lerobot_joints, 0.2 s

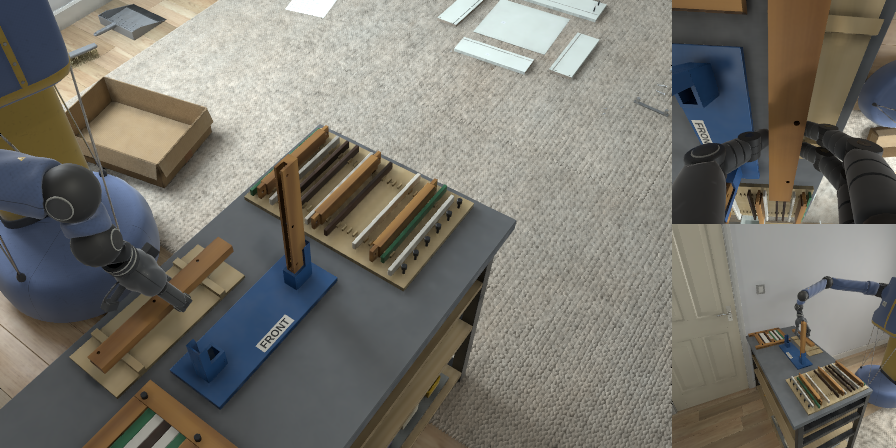R joints 101 13 -106 63 -70 31 -51, 955 41 98, -9 33 -94, -96 -27 0, 34, tips 0 -27 176, 15 29 178, -15 29 177. Torso joints 540. Base. Camera 1765 -134 1189, -53 37 -76, 60 80 -2
{"j1.pos": 100.8, "j2.pos": 12.5, "j3.pos": -105.8, "j4.pos": 62.7, "j5.pos": -70.0, "j6.pos": 30.6, "j7.pos": -51.1, "grip.pos": 22, "thumb_x.pos": 0.0, "thumb_y.pos": -27.2, "thumb_z.pos": 175.8, "index_x.pos": 15.2, "index_y.pos": 29.3, "index_z.pos": 177.9, "middle_x.pos": -15.2, "middle_y.pos": 28.9, "middle_z.pos": 177.4, "t1.pos": 540.4, "forward.pos": 0.0, "left.pos": 0.0, "turn_left.pos": 0.0}

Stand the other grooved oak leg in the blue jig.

{"j1.pos": 100.7, "j2.pos": 12.5, "j3.pos": -105.9, "j4.pos": 62.7, "j5.pos": -69.9, "j6.pos": 30.6, "j7.pos": -51.1, "grip.pos": 12, "thumb_x.pos": 0.0, "thumb_y.pos": -4.6, "thumb_z.pos": 167.6, "index_x.pos": 15.2, "index_y.pos": 10.3, "index_z.pos": 172.5, "middle_x.pos": -15.2, "middle_y.pos": 12.0, "middle_z.pos": 172.6, "t1.pos": 558.9, "forward.pos": 0.0, "left.pos": 0.0, "turn_left.pos": 0.0}
